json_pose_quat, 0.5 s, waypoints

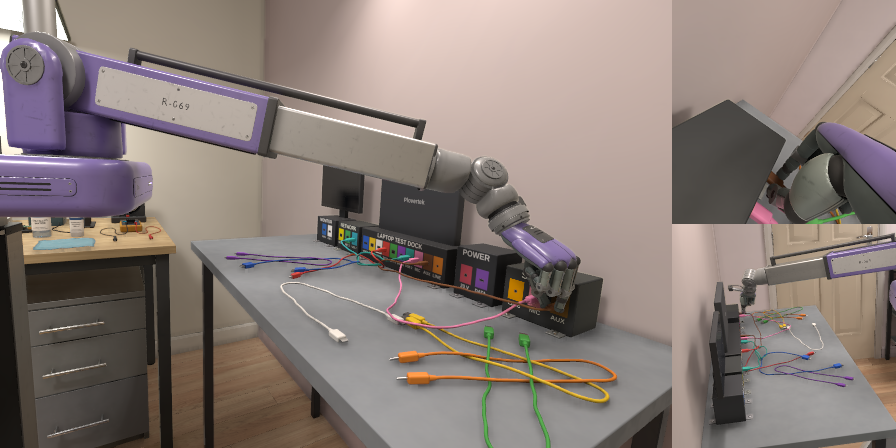R 791 -358 55, 14 -1 -99, 23 -97 4, 0, tips 18 38 122, 16 60 122, 7 32 70, -8 29 64, -17 31 57. Base. Camera 262 -756 248, 35 93 -14, 94 -34 5
{"arm": {"position": [0.791, -0.358, 0.055], "rotation": [0.014, 0.991, 0.115, 0.072], "gripper": 0.000, "thumb": [0.018, 0.038, 0.122], "index": [0.016, 0.060, 0.122], "middle": [0.007, 0.032, 0.070], "ring": [-0.008, 0.029, 0.064], "little": [-0.017, 0.031, 0.057]}, "base": [0.000, 0.000, 0.000]}

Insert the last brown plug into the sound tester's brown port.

{"arm": {"position": [0.794, -0.358, 0.055], "rotation": [0.013, 0.990, 0.117, 0.074], "gripper": 0.001, "thumb": [0.018, 0.037, 0.122], "index": [0.016, 0.061, 0.122], "middle": [0.007, 0.032, 0.071], "little": [-0.017, 0.031, 0.058]}}
